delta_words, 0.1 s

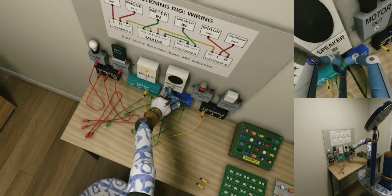R 126 1045 443, 50 45 74, 26 73 -63, 9, tips 0 -11 132, 11 6 131, -11 6 131. Base. Camera 1282, 1 93 38, 100 -1 0

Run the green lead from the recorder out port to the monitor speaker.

R right 2 up 1 away 2 close 9t500502500i487496491m513497491 B500500500
